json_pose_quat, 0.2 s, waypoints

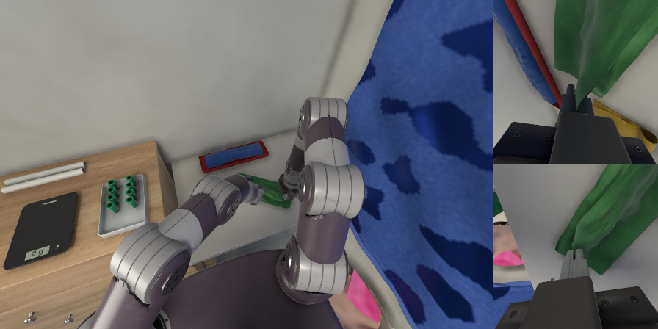R 361 -337 50, 4 -2 -100, 99 12 4, 2. L 492 -159 48, 69 5 -73, -66 47 -59, 6. Base. Head -20 52. Camera 13 -29 828, 58 -21 -79, -34 -94 0
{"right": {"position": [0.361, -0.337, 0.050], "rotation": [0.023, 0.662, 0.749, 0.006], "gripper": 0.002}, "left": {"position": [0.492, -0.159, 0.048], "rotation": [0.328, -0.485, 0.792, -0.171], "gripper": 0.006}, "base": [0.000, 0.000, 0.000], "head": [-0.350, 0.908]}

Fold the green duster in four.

{"right": {"position": [0.353, -0.330, 0.043], "rotation": [0.030, 0.662, 0.749, 0.013], "gripper": 0.000}, "left": {"position": [0.483, -0.151, 0.041], "rotation": [0.311, -0.480, 0.801, -0.176], "gripper": 0.002}, "base": [0.001, -0.001, 0.001]}
